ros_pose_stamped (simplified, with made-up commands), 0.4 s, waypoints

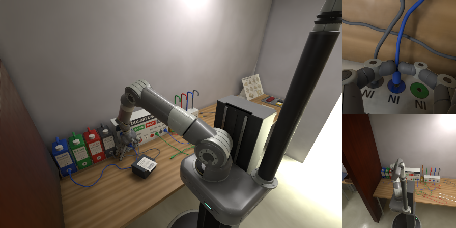R 176 -637 44, -13 -8 -99, 99 9 -14, 2, tips 0 -17 158, 30 114 166, 0 9 160, -30 118 163. Base. Camera 448 278 841, -50 -72 -48, -82 58 -1
pose: {position: {x: 0.1757, y: -0.6374, z: 0.0443}, orientation: {x: -0.671, y: -0.738, z: 0.074, w: 0.022}}
gripper: {position: 0.0020}
thumb: {thumb_x: 0.0000, thumb_y: -0.0168, thumb_z: 0.1583}
index: {index_x: 0.0303, index_y: 0.1138, index_z: 0.1656}
middle: {middle_x: 0.0000, middle_y: 0.0085, middle_z: 0.1603}
ring: {ring_x: -0.0303, ring_y: 0.1175, ring_z: 0.1633}
base: {forward: 0.0000, left: 0.0000, turn_left: 0.000}

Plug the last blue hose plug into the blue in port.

pose: {position: {x: 0.1803, y: -0.6432, z: 0.0476}, orientation: {x: -0.667, y: -0.741, z: 0.083, w: 0.009}}
gripper: {position: 0.0000}
thumb: {thumb_x: 0.0000, thumb_y: -0.0134, thumb_z: 0.1566}
index: {index_x: 0.0303, index_y: 0.1171, index_z: 0.1634}
middle: {middle_x: 0.0000, middle_y: 0.0030, middle_z: 0.1573}
ring: {ring_x: -0.0303, ring_y: 0.1204, ring_z: 0.1604}
